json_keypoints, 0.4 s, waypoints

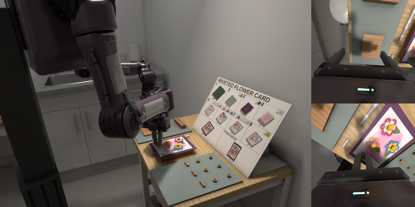R 356 -65 50, 0 0 -100, 45 -89 0, 13. L 457 125 87, 0 0 -100, -31 -95 0, 110. Base. Camera -127 -729 567, 55 75 -37, 79 -61 -6
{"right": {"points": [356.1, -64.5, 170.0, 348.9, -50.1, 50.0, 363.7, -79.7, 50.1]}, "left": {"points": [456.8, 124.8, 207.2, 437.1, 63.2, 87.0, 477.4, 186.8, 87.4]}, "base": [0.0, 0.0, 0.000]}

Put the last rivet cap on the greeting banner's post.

{"right": {"points": [356.3, -64.3, 173.8, 350.9, -54.5, 53.8, 361.3, -75.2, 53.9]}, "left": {"points": [457.1, 125.9, 207.2, 436.9, 63.6, 87.4, 477.3, 187.2, 87.0]}, "base": [0.5, 0.1, 0.001]}
